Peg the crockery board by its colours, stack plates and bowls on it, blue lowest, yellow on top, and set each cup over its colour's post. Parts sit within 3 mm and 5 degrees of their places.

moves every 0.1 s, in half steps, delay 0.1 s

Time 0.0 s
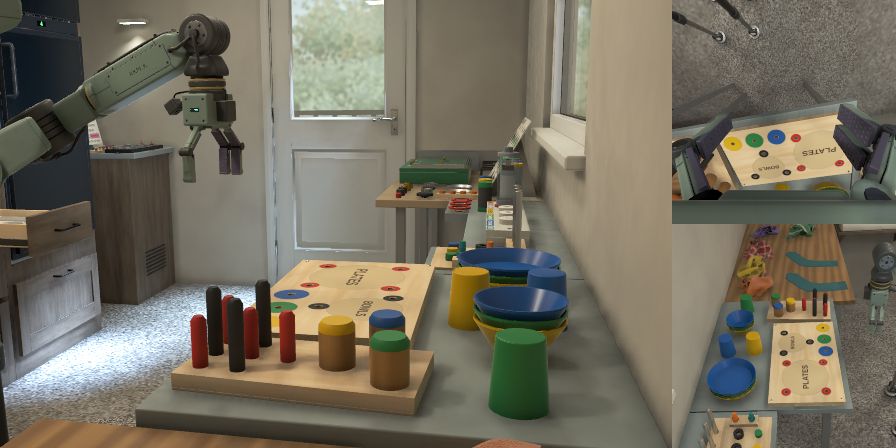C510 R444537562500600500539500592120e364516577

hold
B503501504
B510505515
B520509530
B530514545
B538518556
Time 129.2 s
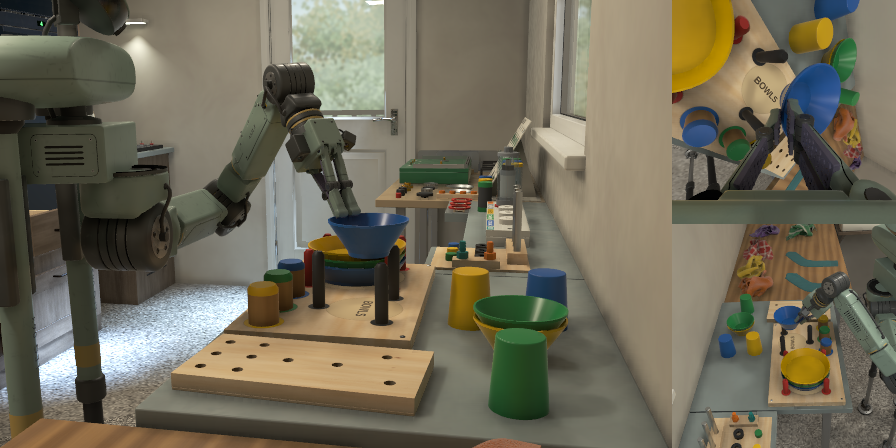C510 R500550531535582455550443435007e437563611

R496534502
hold
R500504500
hold
hold
R500518500
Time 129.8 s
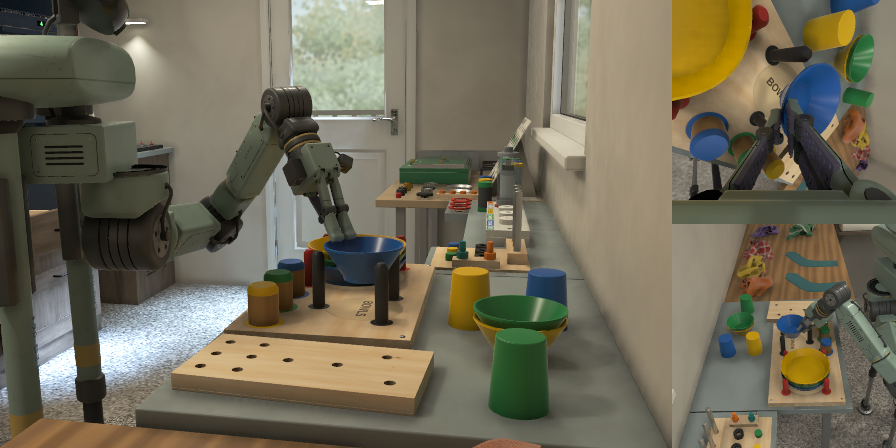C510 R499557531535583455550443435007e435566611

R502538500
R502550500
R500548500e482540496
R498536500
R500524500
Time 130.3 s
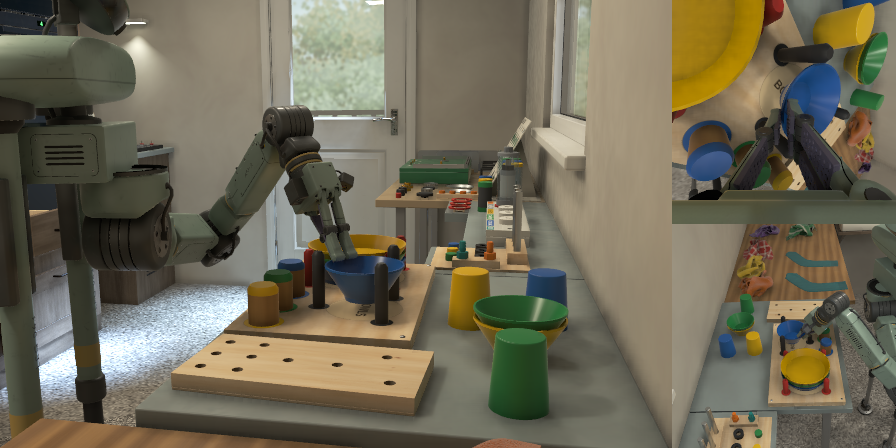C510 R500567531535582455550443435007e432576610

hold
R500502500
hold
hold
R500502500500500500513
hold
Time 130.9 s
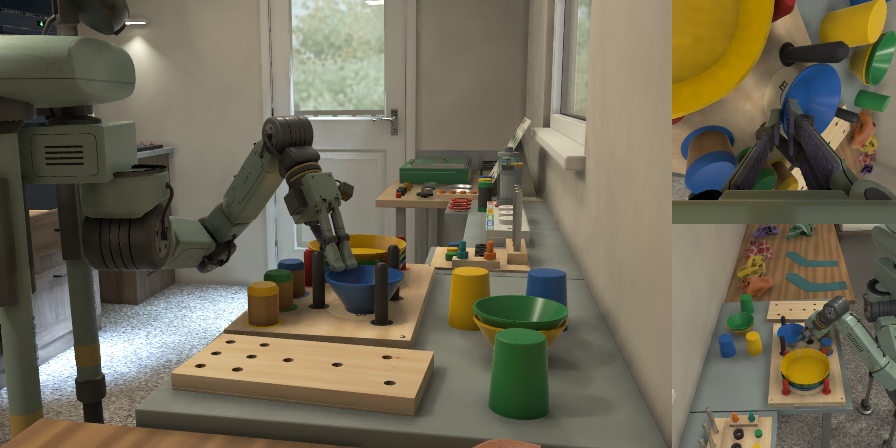C510 R500569531535582455550443435007e431577610

hold
hold
hold
hold
R496490504
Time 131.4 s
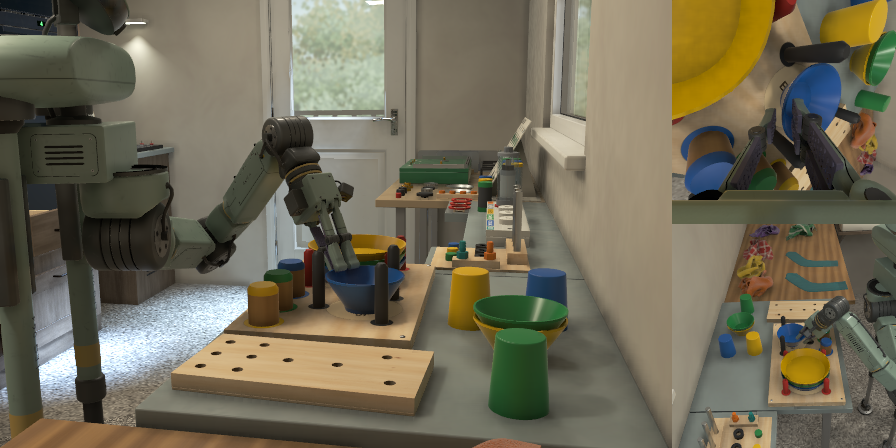C510 R500569531535582455550443435020e431577610

R490472512
R492454510
R500442496e518446508
R516448468e542434502
R534468436e568438492
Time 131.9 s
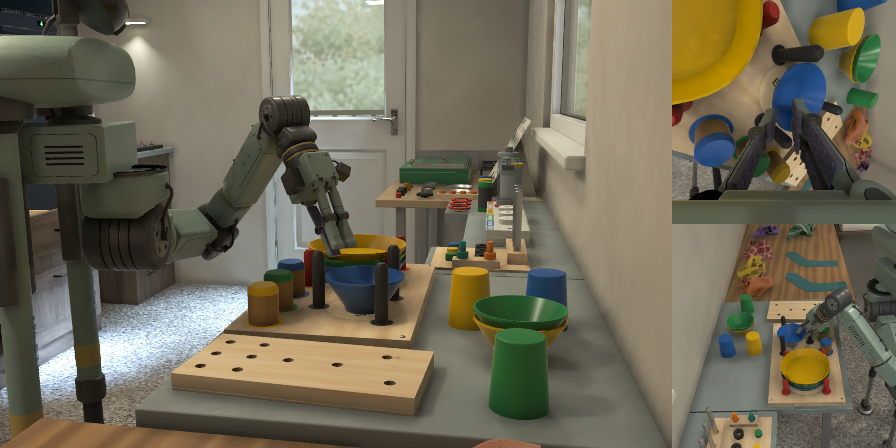C510 R500558530535582455550443435020e435566611

R552486416e584442482
R566496410
R574498416
R584500426
R596500436e582472456
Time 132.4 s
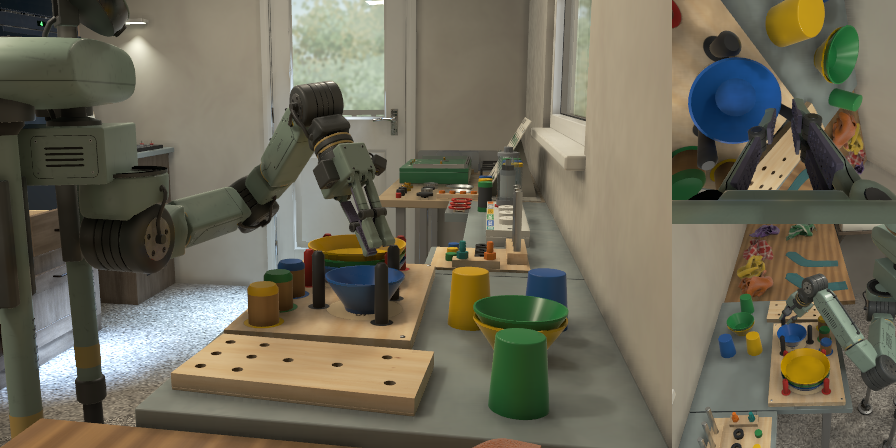C510 R517556508534583456551444435020e460553603

R602500450e572478456
R602502464e562482456
R604506474e554494460
R586516484e540504468
R554528490e524512480
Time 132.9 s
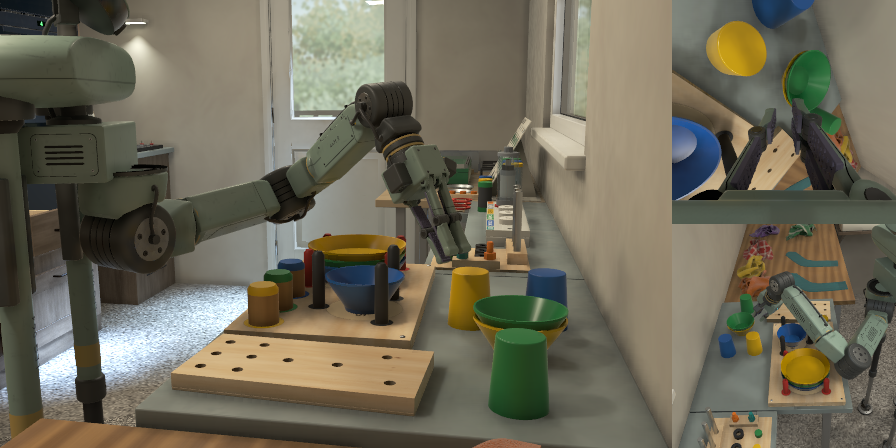C510 R543557499534583455551444435020e476549591

R528534492e512518490
R516528492e504516498
R508518494
hold
R500502500
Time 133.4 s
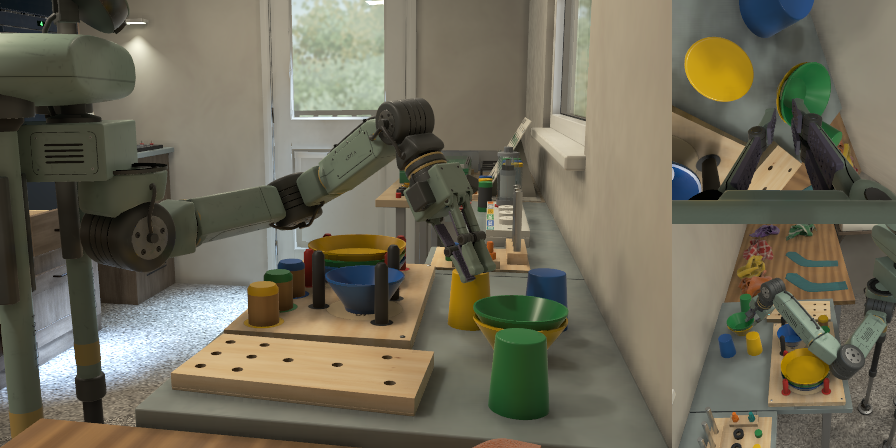C510 R547563497535582455550443435020e478552590

hold
hold
R506516494
R512530486
R514536482
R512530484
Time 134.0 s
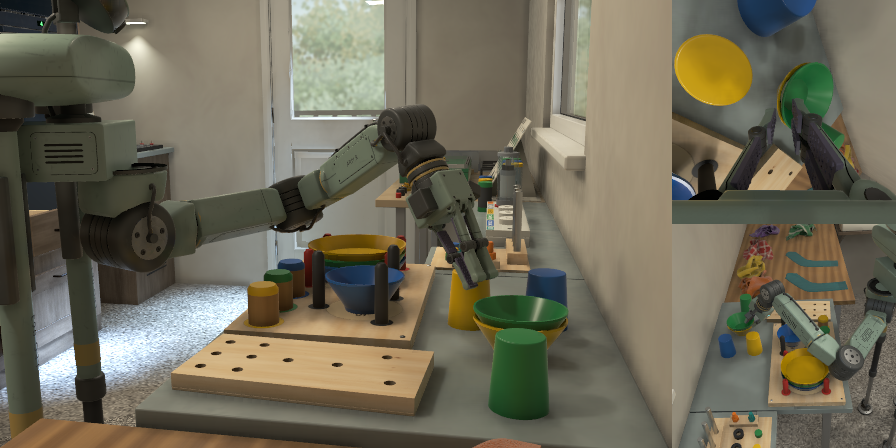C510 R549567495535582455550443435020e479555589

R510522488
R506514492
R502506496
hold
hold
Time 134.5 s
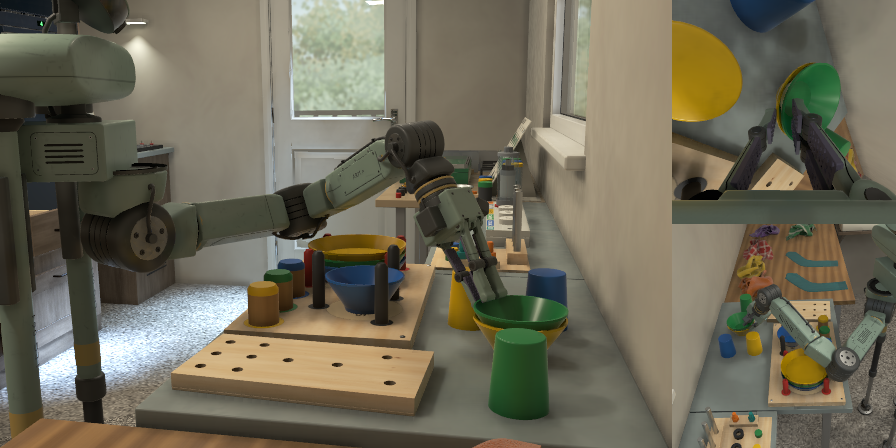C510 R550571493535582455550443435020e480557588

R500500500500500500480
hold
hold
hold
hold
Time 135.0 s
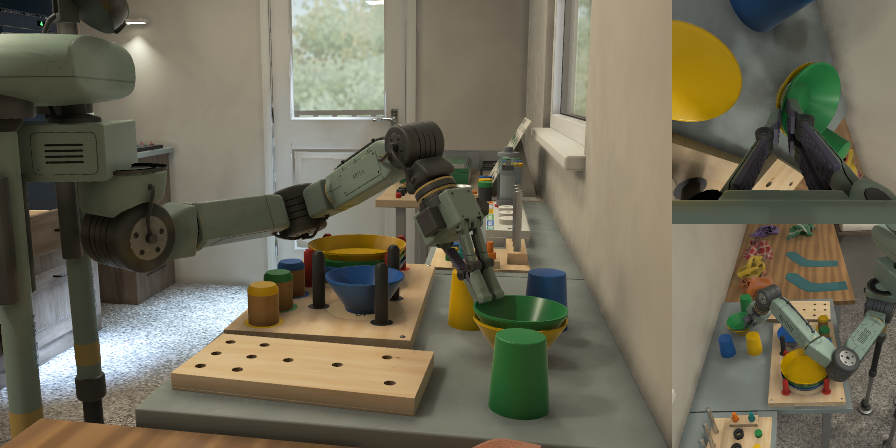C510 R550571493535582455550443435007e480557588

hold
hold
hold
R500476500
R500448500
R498418502e506448492
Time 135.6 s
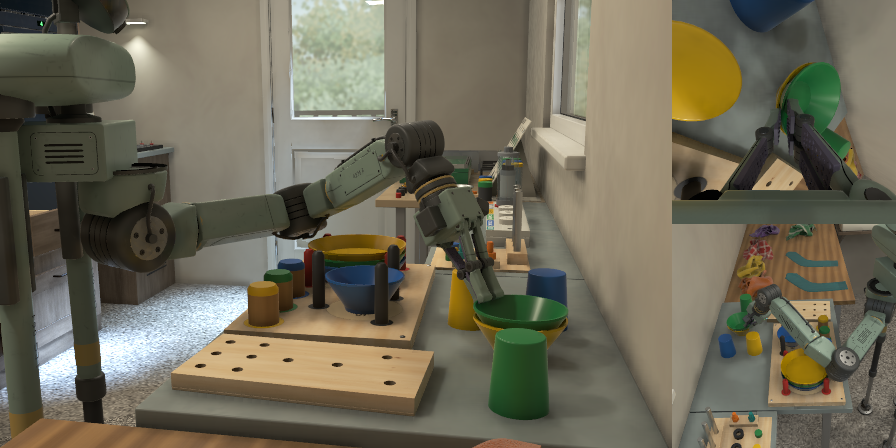C510 R550566493535582455550443435007e481554587

R494404506e502440494
R478402518e492446502
R458412530e478460516
R438440548e458480536
R424466558e444496548
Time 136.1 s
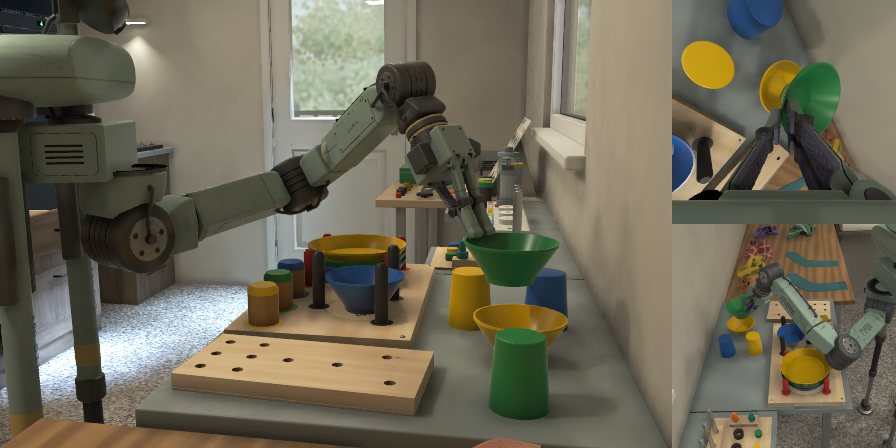C510 R544545498535582455550443435007e477542589

R416486564e436516554
R412498566e434528552
R414502564e430530550
R414502566e428528544
R414502564e426530540
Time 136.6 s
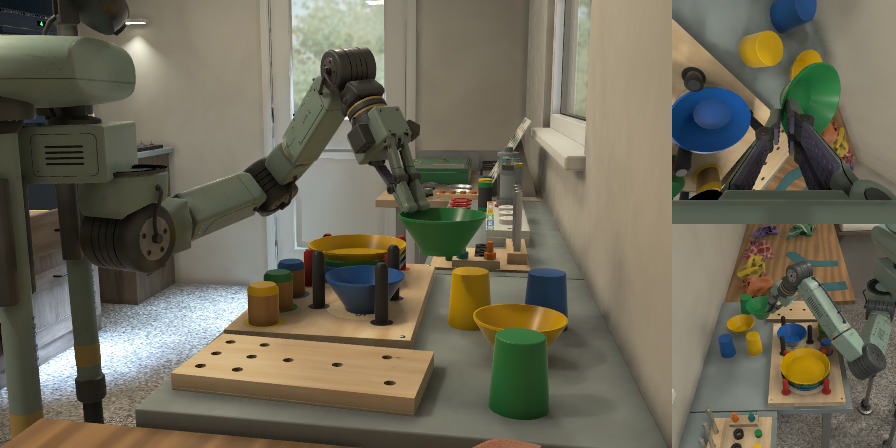C510 R522542514536582455550443435007e459548603

R416506564e424534536
R422516560e426544532
R430532552e430554524
R450554536e442566516
R474566520e460566506
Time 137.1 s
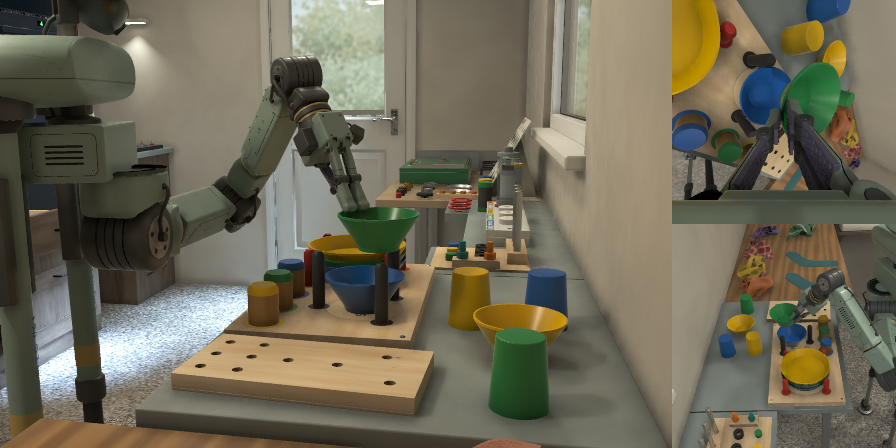C510 R502546530536582455550443435007e440560610

R490556508e478550500
R496536502e486530500
R498516500
hold
hold
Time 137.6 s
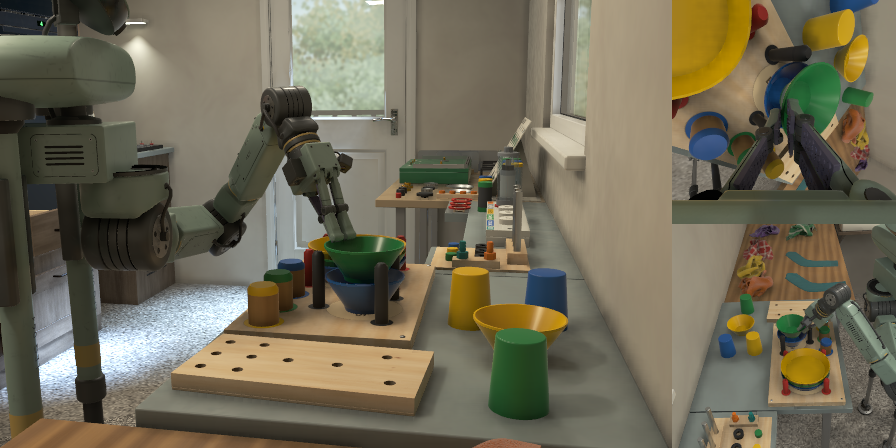C510 R499557531535582455550443435007e437568610

hold
R500514500
R500530500
R500536500
R500530502
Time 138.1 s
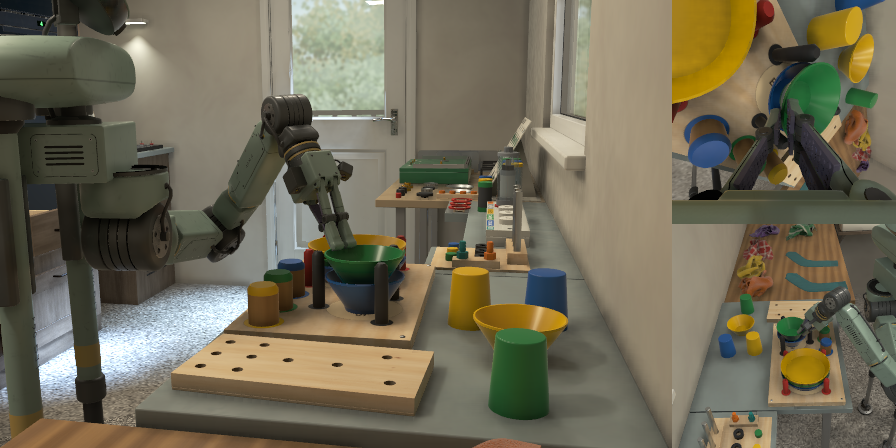C510 R499562531535582455550443435007e436573610

R500522502
R500516500
hold
hold
hold
